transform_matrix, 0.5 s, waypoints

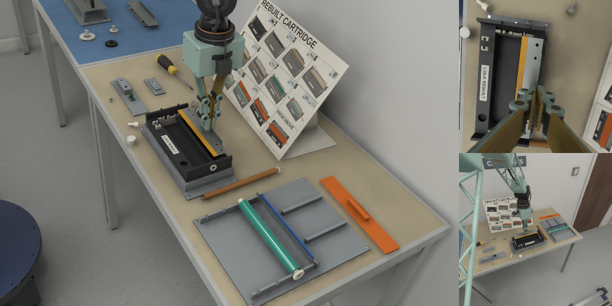R 681 -408 87, 0 0 -100, 100 0 0, 0. Base. Camera 197 -1220 818, 43 62 -66, 86 -50 8
matrix: -0.003 1.000 -0.001 0.681 1.000 0.003 0.001 -0.408 0.001 -0.001 -1.000 0.087; gripper: 0.000
base: 0.000 0.000 0.000

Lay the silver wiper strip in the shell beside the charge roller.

matrix: -0.003 1.000 0.000 0.681 1.000 0.003 -0.001 -0.408 -0.001 0.000 -1.000 0.073
